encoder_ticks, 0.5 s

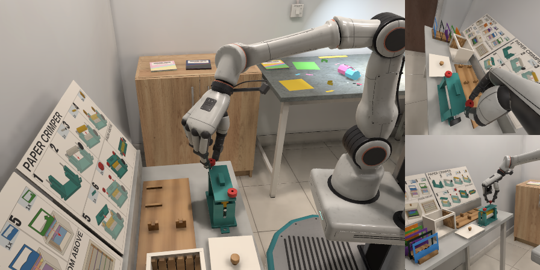R joints -4 -1 105 17 66 -85, 557 156 140, -1 1 -100, 56 83 0, 9, tips 21 45 176, 22 86 178, 9 64 89, -14 60 80, -31 59 72. Torso joints 302. Base. Camera 511 891 678, 8 -85 -53, -100 -9 -1
2003,2041,3244,2246,2802,1078,9,21,45,176,22,86,178,9,64,89,-14,60,80,-31,59,72,302,0,0,2048

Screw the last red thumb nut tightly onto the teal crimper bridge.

1982,2009,3295,2238,2699,1232,0,23,57,173,24,74,175,9,64,89,-14,60,79,-30,59,73,302,0,0,2048
